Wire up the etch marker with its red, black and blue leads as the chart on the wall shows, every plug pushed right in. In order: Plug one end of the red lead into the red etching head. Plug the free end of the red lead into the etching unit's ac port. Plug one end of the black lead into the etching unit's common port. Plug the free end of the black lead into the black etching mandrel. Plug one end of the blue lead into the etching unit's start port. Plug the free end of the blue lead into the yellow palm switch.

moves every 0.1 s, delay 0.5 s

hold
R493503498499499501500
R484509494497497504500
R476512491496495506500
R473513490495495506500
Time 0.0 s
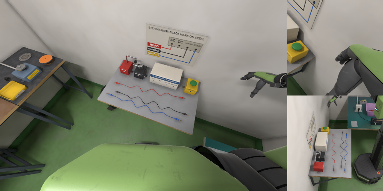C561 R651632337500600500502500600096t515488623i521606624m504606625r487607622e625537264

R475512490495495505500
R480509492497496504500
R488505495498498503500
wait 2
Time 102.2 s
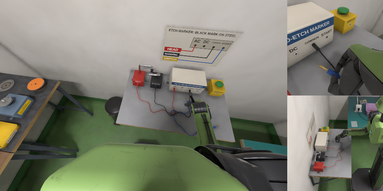C561 R583681332468589533592521532002t519534606i518557608m507544564r490543556e575631233

R514502506499508501500i501495497m500501499
R508500503t500503499i501496498
hold
hold
Rm500499501
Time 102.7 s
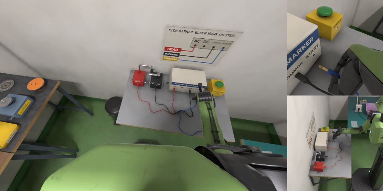C561 R600684342475589538596527501002t518534606i518557608m507544564r490543556e579628249

R500500500
hold
hold
hold
hold
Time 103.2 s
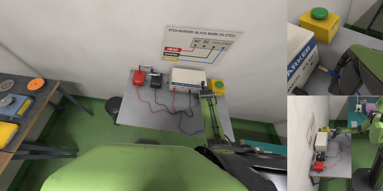C561 R604685344477589539596528494003t518534606i519557608m507545563r490543556e580627253

hold
R501500506498498500500
R503500512497497500500
R503500512498498500500
R502500509499499500500
R501499507
R501499506
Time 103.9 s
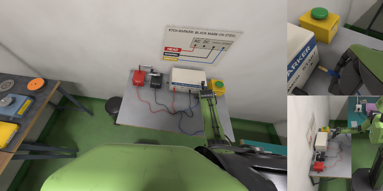C561 R604685344477589539596528494002t518534606i519557608m507544564r490543556e580627253

R501499504
R500500502
R500500500500500500500
hold
hold
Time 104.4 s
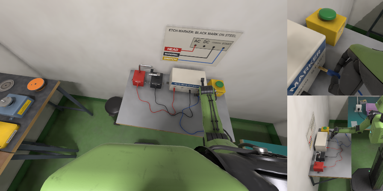C561 R605685349475590535596528496002t518534606i519557608m507544564r490543556e579626260

hold
hold
hold
hold
R501500501t500505498i501494497r500499501
R501500503t500507497i501493496
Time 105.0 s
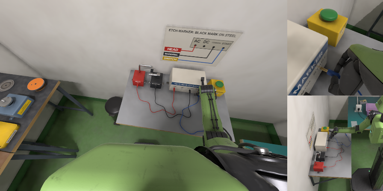C561 R605685350475590535596528496002t518534606i519557608m507544564r490543556e579625261

R500499505t501507496r499500500
R499499507t501509496i501491495m500501499r500501499
R500499509500500501500t502510495i502490494
R501499510t502512495i503488493
R501499511t502513494i503486492
R501499511t503515493i504485491
R501498512501500501500t504517491i504484489
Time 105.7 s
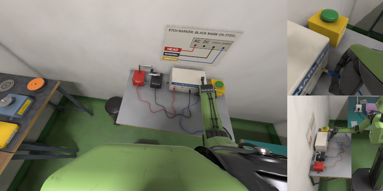C561 R605685351475590535596528496001t517534606i519557608m507544564r490543557e579625263

R501498513t504518490i504483488
R501499513
R501498512
hold
hold
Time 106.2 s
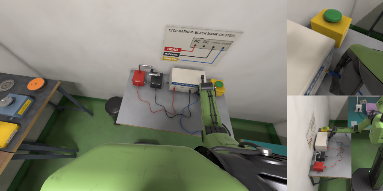C561 R606685354474590535596529496001t516535606i518556608m507545563r490544556e578624267

R501498506
R501498502
R500499500
R500499498
R500499498
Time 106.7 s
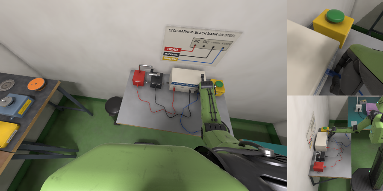C561 R606685357474590535595530495001t516535605i518556608m507545563r490544556e578623270

R500499498500500500500
hold
hold
R500500500t503513493i503486491
R501500501t501505498i501495497
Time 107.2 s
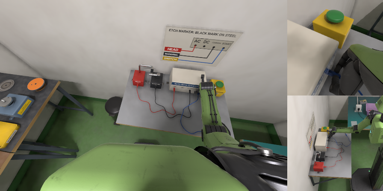C561 R606685355474590536596529496001t517535606i518556608m507545563r490544556e578623267

Rt500499500i500501500
R500499500t500498500i500503500
R501495497500500499500t500497500i499504500
R502490492500500498500t500496500i499504500
R501484485500501497500t500491500i499510500m500499505r500498504
R501482479500502497500t500494500m500498507r500497506
R504487474499507498500i499506499m500499508r500497507
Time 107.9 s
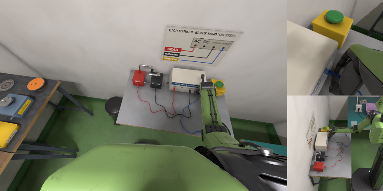C561 R606685355474590535596529496002t517534606i518556608m507545563r490544556e578623268

R506494472497513500500m499500506r500499505
R507500474497517501500m499500505r500500504
R507504477497518502500
R508503476497518501500m500500502r500500502
R508500473497517500500
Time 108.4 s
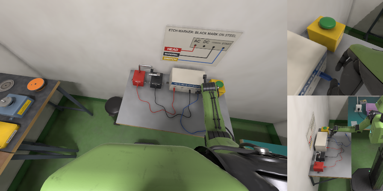C561 R607679349478591536597525494015t517526606i517567608m507544567r490542559e581625260

R508500472497517499500
R507503472497518499500
R506503473497517499500
R506504473497517498500
R506504474497517498500
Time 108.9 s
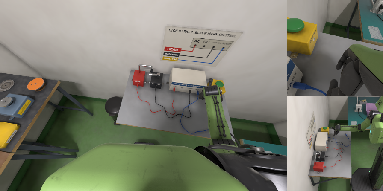C561 R611678335488592537590526465016t517525606i517569608m506543574r490540565e584625253

R505504474496518498500
R504504474496518497500
R503504475497517497500
R502505476497517497500
R501506476496517496500
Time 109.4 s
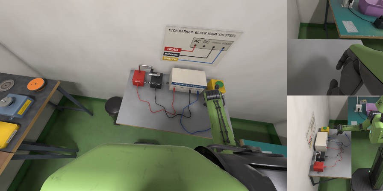C561 R616679320502594534575521437016t517525606i517569608m506544574r490540566e586625247

R501507476496517496500
R501507477496516496500
R500507480496514496500
R500506483497512496500
R500504487498510497500
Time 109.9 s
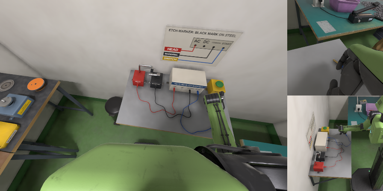C561 R618682306517595525551513415016t517525606i517569608m506544574r490540566e587625245

R500503492498507498500
R500502496499503499500
hold
hold
hold
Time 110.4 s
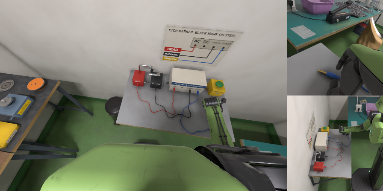C561 R619686294531594512524504403016t517525606i517569608m506544574r490540566e585626244

R501502500500498501500
R503506500499495502500
R504512499499495503500
R503515500500497503500
R501513501
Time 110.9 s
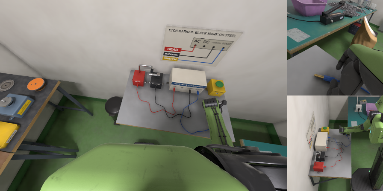C561 R619687292532594509520503402016t517525606i517569608m506544574r490540566e585626244

R500508500
R499505499
R499503499
R499502500
R500501500500500500500
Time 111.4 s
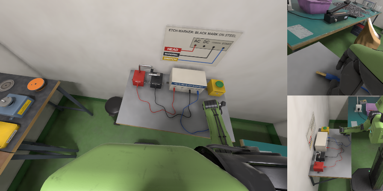C561 R621692292528595510526503403016t517525606i517569608m506544574r490540566e585626244

hold
hold
Rt500504500i500496500
Rt500505500i500495500
hold
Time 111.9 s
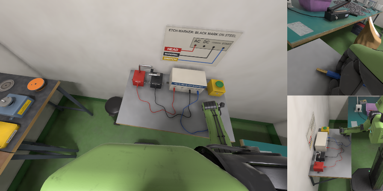C561 R621694292528596511526503403016t517525606i517569608m506544574r490540566e584627244

Ri500495500
Ri500495500
Rt500501500i500495500
Rt501502500i501495500
Rt501503500i501495500
Rt500504500i501495500
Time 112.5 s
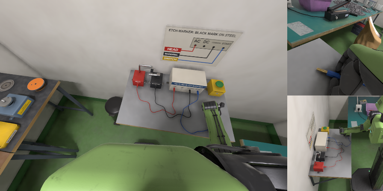C561 R621694292528596511526503403010t517529606i517565608m506544574r490540566e584627244

Rt500504500i501495500
Rt500501499i500498498
Rt501505497i501495496m500500497r500500498
Rt501508495i501492494r500500497
Rt501509495m500500497
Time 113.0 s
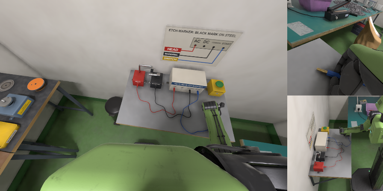C561 R621694292528596511526503403004t518532606i519558608m506544574r490540566e584627244

Rt501509496i502491496m500500497r500500497
Rm500500497r500500497
Rm500500497
Ri500491495m500500497r500500497
hold
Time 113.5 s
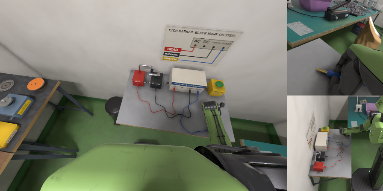C561 R621694292528596511526503403001t518534606i519556607m506544572r490540564e584627244

Rm500500497r500501497
hold
Rm500500497r500501498
R499499500
R499496500
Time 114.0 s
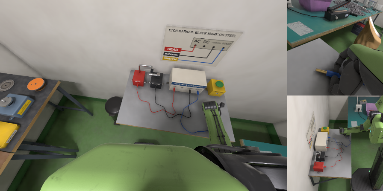C561 R621694292528596511526503403001t518534606i520556608m506544567r490541560e584627244

R500492500m500501499r500501499
R500486500500499499500
R500481500500499498500
R500480500501498497500
R501482500501498497500
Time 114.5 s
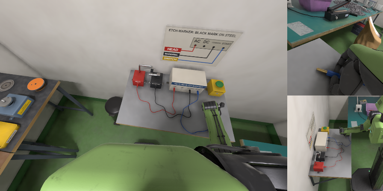C561 R621694292528596511526503403001t518534606i519556608m506544564r490542557e584627244

R501488500
hold
R500500500500500500500
hold
R500500501500499500500
